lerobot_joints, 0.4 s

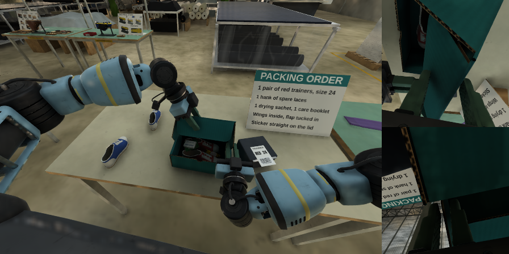R joints 102 21 -124 119 -21 -103 116, 514 -76 129, 100 4 -4, -4 100 -2, 14. L joints 112 33 -85 92 100 -68 -34, 549 60 199, 7 -48 -88, 100 -1 8, 40. Torso joints 431. Base. Camera 180 15 544, 70 13 -71, 18 -98 0
{"right_j1.pos": 102.4, "right_j2.pos": 21.0, "right_j3.pos": -123.8, "right_j4.pos": 118.8, "right_j5.pos": -21.3, "right_j6.pos": -103.2, "right_j7.pos": 116.1, "right_grip.pos": 13, "left_j1.pos": 112.4, "left_j2.pos": 32.8, "left_j3.pos": -85.2, "left_j4.pos": 92.2, "left_j5.pos": 100.4, "left_j6.pos": -67.6, "left_j7.pos": -34.1, "left_grip.pos": 36, "t1.pos": 431.3, "forward.pos": 0.0, "left.pos": 0.0, "turn_left.pos": 0.0}

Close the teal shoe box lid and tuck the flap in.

{"right_j1.pos": 93.8, "right_j2.pos": 30.0, "right_j3.pos": -116.6, "right_j4.pos": 130.5, "right_j5.pos": -27.7, "right_j6.pos": -104.2, "right_j7.pos": 99.8, "right_grip.pos": 21, "left_j1.pos": 112.4, "left_j2.pos": 32.7, "left_j3.pos": -85.3, "left_j4.pos": 92.0, "left_j5.pos": 100.3, "left_j6.pos": -67.7, "left_j7.pos": -34.1, "left_grip.pos": 35, "t1.pos": 430.9, "forward.pos": -0.2, "left.pos": 0.2, "turn_left.pos": 0.0}
